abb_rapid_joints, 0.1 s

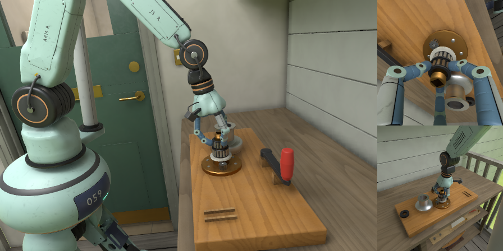R joints -18 15 118 -5 28 -113, 426 148 129, 18 7 -98, -70 71 -8, 37, tips 0 -26 146, 22 12 146, -25 14 146. Torso joints 267. Camera 587 -465 414, -36 87 -34, 93 34 -11
MoveAbsJ [-18.4,15.2,118.0,-4.6,27.7,-112.7], vmax, fine, tool0;
g_MoveTo 37.4;
Set_thumb [0.0,-26.2,145.9];
Set_index [22.1,12.3,145.7];
Set_middle [-25.0,13.9,146.0];
Set_torso [266.9];

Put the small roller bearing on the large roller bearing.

MoveAbsJ [-18.5,15.4,117.8,-4.7,27.8,-112.7], vmax, fine, tool0;
g_MoveTo 36.0;
Set_thumb [0.0,-27.2,146.0];
Set_index [23.2,13.3,145.7];
Set_middle [-26.0,14.0,146.0];
